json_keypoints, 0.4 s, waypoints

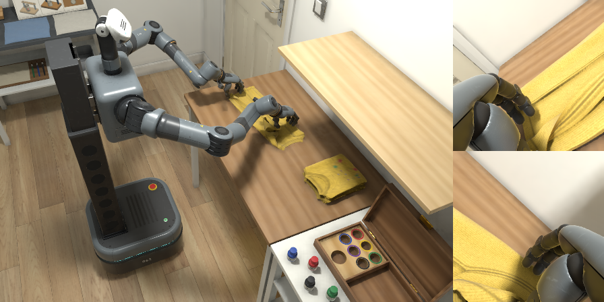R 740 -171 35, 13 2 -99, 98 15 13, 47, tips 17 15 124, 26 78 124, 6 79 125, -15 79 121. L 620 119 32, 15 2 -99, -98 -15 -15, 47, tips 17 -15 124, 26 -79 124, 6 -79 125, -15 -79 121. Base. Camera -90 -1329 1300, 29 63 -72, 92 -40 3
{"right": {"points": [724.4, -173.0, 154.0, 707.2, -175.7, 30.6, 773.2, -165.6, 39.6], "thumb": [17.1, 14.7, 123.6], "index": [26.4, 78.2, 124.5], "middle": [5.6, 79.1, 124.8], "ring": [-15.4, 78.6, 120.7]}, "left": {"points": [601.8, 116.8, 150.7, 587.2, 114.0, 27.0, 652.9, 123.9, 37.2], "thumb": [16.9, -14.9, 123.6], "index": [26.4, -78.5, 124.2], "middle": [5.6, -78.7, 124.6], "ring": [-15.4, -78.6, 121.2]}, "base": [0.0, 0.0, 0.000]}

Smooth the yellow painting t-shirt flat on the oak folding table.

{"right": {"points": [723.2, -173.7, 152.9, 713.2, -175.0, 28.7, 778.5, -165.2, 41.5], "thumb": [16.8, 14.4, 123.8], "index": [26.5, 78.1, 124.3], "middle": [5.6, 79.0, 124.9], "ring": [-15.1, 78.7, 120.7]}, "left": {"points": [600.5, 116.0, 150.4, 592.9, 114.5, 26.0, 658.1, 124.3, 40.2], "thumb": [17.0, -15.0, 124.1], "index": [26.9, -78.4, 124.2], "middle": [5.6, -78.6, 124.7], "ring": [-15.3, -78.9, 121.4]}}
